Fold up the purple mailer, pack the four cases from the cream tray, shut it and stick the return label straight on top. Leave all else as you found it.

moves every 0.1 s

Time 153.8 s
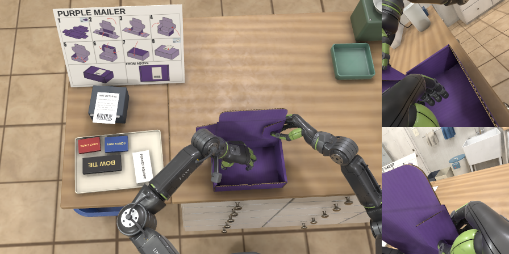C568 R566808370413549498498500600007t515541621i520563625m504563624r487562621l473563609e650823294 L536829346501600494401500489059t511488625i521415626m504413625r488414622l472413609e461792296

R505500495t500489501i500508500m500508500r500505500l500510500 L492456492504497500500m500505500r499505500l500505500
R507500496t500475502i500519500m500516500r500514500l500513501 L484471498498489497500t502498500i500504500m500505500r499505500l500503500
R509499496t500471502i500518500m500517500r500515500l500513500 L476485503492482494500t501498500i500502500m500501500
R515498495t501475501i500507500m500508501r500513500l500510500 L472493505488478493500t501487498i500507499m500504499r500503500
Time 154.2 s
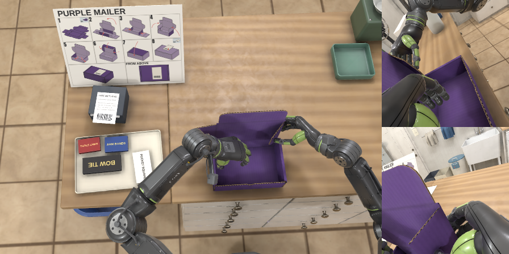C568 R569808368413549498498501600042t515521623i520579625m504577624r487574621l473575610e652823292 L530816345505600493403503474049t515485624i521420626m504421625r487420622l473419609e455787291

R525497495t501492501r500505500 L470495506487478492500t500496500i500503500m500502500
R536497496t500502501 L470495506488478492500t501487498i500509499m500505499
R542496497t500506501r500499500 L471494507488478493500t500507501i500499500m500500501
R529497498 L471495506488478493500i500498500m500499500
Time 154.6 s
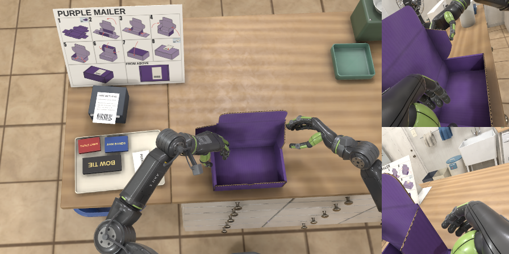C568 R583807367413550499499500600050t515514624i520578625m504578625r487579622l473581610e662821287 L518814348521595479418506443034t516475623i521427625m504424625r487421622l473420609e448787284

Rt500502500 L471495506489479493500
L474496505490482494500m500499500
L480497503492486495500e490480491
R500499499 L483497503493487496500e488462491
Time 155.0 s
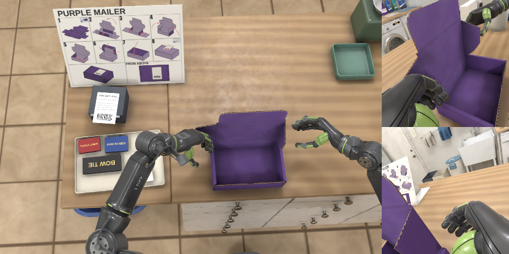C568 R585807367413550498498500600048t515516624i520578625m504578625r487578622l473581610e663821286 L507812350537589472437502423047t515484625i521423625m504422625r487421622l473420609e443783278

L487496502495490498500e491469491
L494498500498495499500e497487497
hold
hold
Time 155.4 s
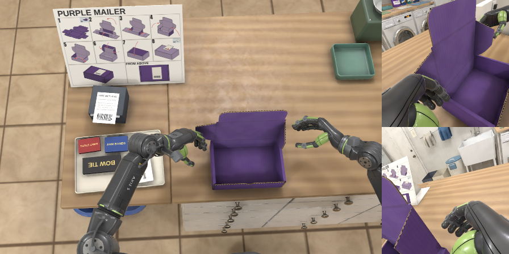C568 R585807367413550498498500600047t515516624i520578625m504578625r487578622l473581610e663821286 L504812351542587472444500417047t515484625i521423625m504422625r487422622l473420609e441774276

hold
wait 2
R502498498
hold
hold
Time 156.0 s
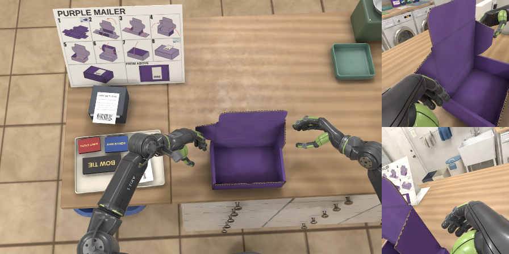C568 R585807366413550498498500600047t515516624i520578625m504578625r487578622l473581610e663821286 L504812351541587472444500417047t515484625i521423625m504422625r487422622l473420609e441774276

R500499497501498499500t500501500m500499500r500499500l500501500 L500498499500499499500
R498497486503492493500t500505500i501496500m500495500r500495500l500492500 L497498503499495496500e498497496
R495495473505485486500 L493498506498490492500e497492496
R493494467506482483500i500496500m500495500r500495500 L490497508497488490500e496491493
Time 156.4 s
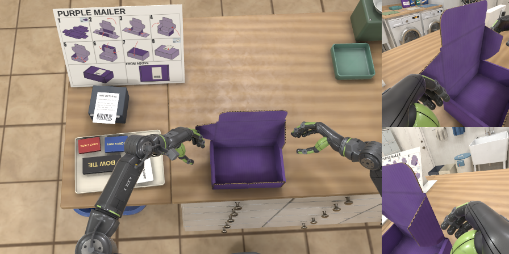C568 R584806359422562489484497599040t515520624i521575625m504574625r487574622l473574610e665818287 L502811353551582474453502412047t515484625i521423625m504422625r487422622l473420609e440773274

R492494466506481483500t500504500i500496500m500496500r500496500 L489497508497487489500e496494493
R491493466506481482500i500496500 L491497509497487489500e497495495
R491494467507481482500t500501500i500501500m500499500r500498500 L491498509497487489500e497497494
R491494469507481483500t500508498i500497499m500497499 L491498508497487489500e497498495
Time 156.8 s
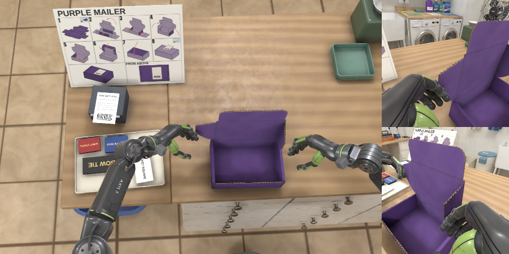C568 R580805344446581478456496590034t515522624i521572625m504571625r487571622l473573610e667811293 L499810358568571482471504404047t515484625i521423625m504422625r487422622l473420609e439771271

R489496471506481483500t500501500i500498500m500499500 L491499507497487490500e497499494
R485498478506480483500t500507499i500496500m500498500 L492498508498487490500e497498496
R482500487505479484500t501513497i500494499m500497499 L492498508498487489500e497497496
R479502496504479485500t500498500i500500501m500501500 L493498508497488489500e498499497
